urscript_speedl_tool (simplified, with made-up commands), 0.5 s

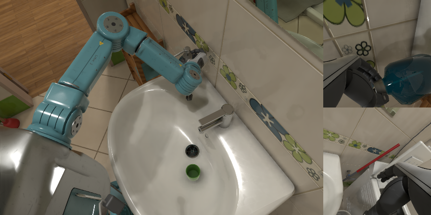R -30 468 -74, 0 100 0, 96 0 -29, 96, tips 15 -12 123, 21 106 124, 4 106 125. L 18 704 589, -43 52 74, -86 2 -52, 31, tips 14 -22 124, 20 -68 125, 4 -68 125. Camera 1712, -12 88 46, 99 13 0

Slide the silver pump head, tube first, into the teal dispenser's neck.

right: speedl(in_tool([0.000, 0.000, 0.000, 0.00, 0.00, 0.00]), a=5)
right: rq_move(0)
right: set_thumb([0.000, 0.000, 0.000])
right: set_index([0.000, 0.000, 0.000])
right: set_middle([0.000, 0.000, 0.000])
left: speedl(in_tool([0.002, -0.001, 0.000, 0.03, 0.01, 0.01]), a=5)
left: rq_move(212)
left: set_thumb([0.000, 0.000, 0.000])
left: set_index([0.000, 0.000, 0.000])
left: set_middle([0.000, 0.000, 0.000])
